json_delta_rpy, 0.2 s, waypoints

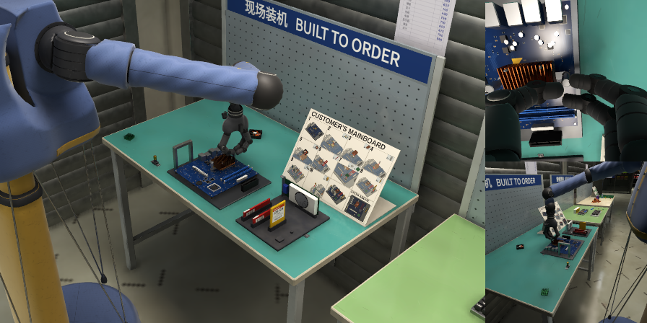R 687 -303 57, 0 1 -100, 97 -25 0, 2, tips 0 -15 159, 15 13 162, -15 5 158. Base. Camera -777 -1670 1309, 62 56 -54, 67 -74 1

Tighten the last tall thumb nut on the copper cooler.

{"arm": {"position": {"x": 0.3, "y": -0.3, "z": 0.4}, "rotation": {"roll": 0.0, "pitch": 0.0, "yaw": 0.1}, "grip": 0.00, "thumb": {"thumb_x": 0.0, "thumb_y": 5.5, "thumb_z": -4.1}, "index": {"index_x": 0.0, "index_y": -8.6, "index_z": -4.6}, "middle": {"middle_x": 0.0, "middle_y": 0.6, "middle_z": -0.5}}, "base": {"forward": 0.0, "left": 0.1, "turn_left": 0.0}}
